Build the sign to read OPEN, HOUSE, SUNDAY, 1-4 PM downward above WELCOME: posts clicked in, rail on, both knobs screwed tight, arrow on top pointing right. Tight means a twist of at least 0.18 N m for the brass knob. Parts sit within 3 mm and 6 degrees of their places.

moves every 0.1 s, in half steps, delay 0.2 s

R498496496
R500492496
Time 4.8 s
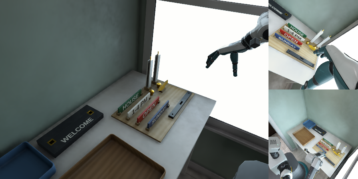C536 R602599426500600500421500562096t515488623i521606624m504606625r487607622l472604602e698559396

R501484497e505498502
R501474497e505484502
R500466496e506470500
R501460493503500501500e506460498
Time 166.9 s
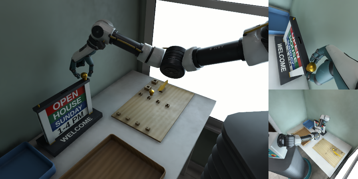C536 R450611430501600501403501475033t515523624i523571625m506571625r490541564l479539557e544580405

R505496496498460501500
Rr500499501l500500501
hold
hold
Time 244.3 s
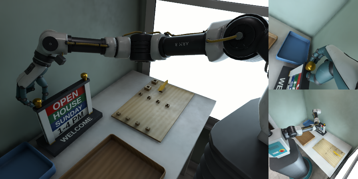C536 R417610383500600500433500426033t514522624i523571625m506571625r490540565l478539559e511568401

R505496496500484500500
hold
hold
hold
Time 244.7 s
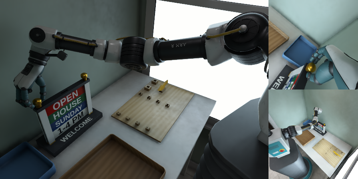C536 R417611382500600499448500415033t514522624i523571625m506571625r490540566l478539559e507568395

hold
R504496500502506499500t501505500i500497500m500495500
R504496500502516499500
R504496500501538502500t500505500i500497500m500495500
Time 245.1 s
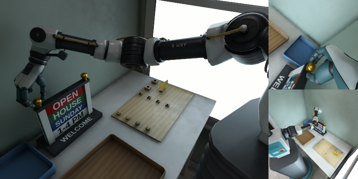C536 R417611383500600500446500416032t515523624i523570625m506570625r490540566l478539559e507568395

R504496500501558502500t500503500i500497500m500497500
R506496500500566500500i500501500
R506496498498566501500t502521494i499491498m499490496r500500498l501500499
R505496496498566501500t505536484i498483494m499482491r500500497l501500497
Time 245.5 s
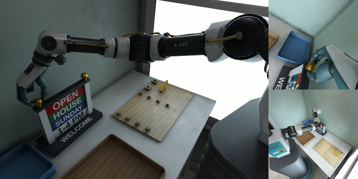C536 R417611383500600501423501436025t514527625i524568625m506566626r490540566l478539559e514567404

R502496495498568501500t506537482i498481493m499481490
R502496495500574500500t505530488i498483495m499483493r500500497
R502496495500586500500t504525491i498487497m499486495r500500497l501500498
R501496497500598500500l501500498
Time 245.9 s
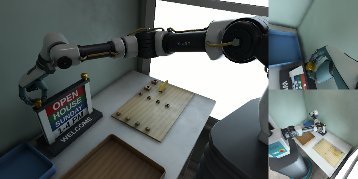C536 R418611383500600500401500488020t514530624i524566625m506565624r490540563l479540557e520568410

R499498498500606500500t504521493i498490497m501490496r500500497l500500498
R499498498500612500500t503516495i498493498m501493497l500500498
R501498497501614497500t503512497i498495499m501496499r500501497l500500498
R501498497501610497500t503510497i499497499m500498499r500501497l500501498
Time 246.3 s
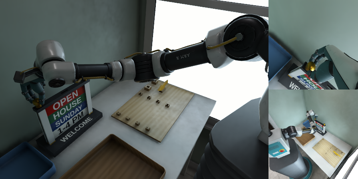C536 R418610383499600499420500560021t514528624i524565625m506563625r490540560l479540554e514586388

R500498496501598497500t502508499i499499500m500499500l500501498
R500498496501586497500t503507499m500501500r499501499l500501499
R503498497501570497500t504509499m500499500r499502500l500501500
R503498497502540499500t505509498
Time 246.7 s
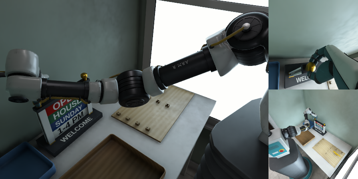C536 R418610383500600500480500598023t513526625i523565625m506564625r490541557l479541552e502582362

R503498497
Rt505507498i500500499m500499499
Rr500499501l501499501
R503498497499498498500t503505499i500499500r500500501l500500501
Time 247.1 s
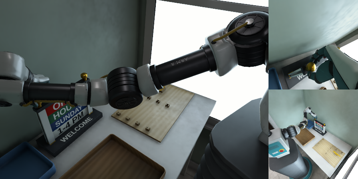C536 R418610383499600501497499600023t513527624i523566625m506564625r490543557l478541552e499577357

R503498497499492498500t500501500m500500501r500501500l500501500
R504498498497480499500t499499500i500501500m500502500r500501499l500501499
R502498499497452499500t500496500i500504500m500504500r500500499
R504498498499428498500t500495500i500506500m500505500
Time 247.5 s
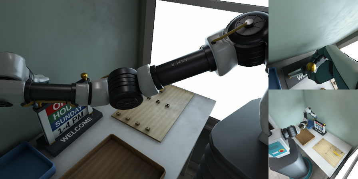C536 R417610383499600501493499600025t513526624i523566625m506565625r490543558l478542553e499578357

R506496500500412500500i500503500
R506494500498398501500t500498500i500501500m500503500r500500501l500499501
R504494498497388499500t501500500r500499504
R503494497499388498500l501497503
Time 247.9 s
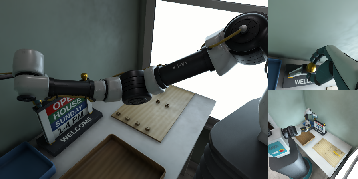C536 R417611383500600500442499582034t513521624i523571625m506570625r490542557l478542552e507587372

R502494495498392501500t501501500i501500500r500500504l500499503
R502494495498400501500t501501500r500501503
R503494497497408499500r500500502l500500502
R501494497497420499500r500500502
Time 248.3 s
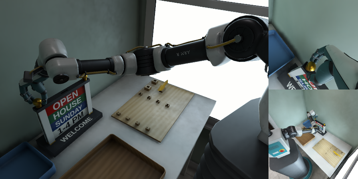C536 R418611383500600501401500514034t514522624i523571625m506571625r490542562l478539555e518578401

R498494501496428502500l501500502
R498496501498432501500r500500502
R501494502498434501500r500499501l501500502
R504496498498434501500r500499501
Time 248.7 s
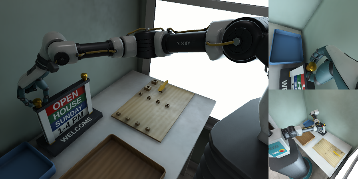C536 R418611383500600501412501452034t515522624i524571625m506571625r490542564l478540558e517566409

R504496498500436500500
R502496495500444500500r500499501l500500501
R504496494500466500500
hold
